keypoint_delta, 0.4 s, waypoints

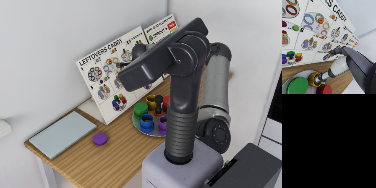R -21 780 1128, 0 100 1, -5 -1 100, 81, tips 12 -9 104, 20 87 105, 5 87 106, -8 34 55. Base. Camera 950, 0 61 79, 100 0 0

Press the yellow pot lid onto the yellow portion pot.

R503502503499499499499500499t500500500i500500500m500501500r500500500 B499422501
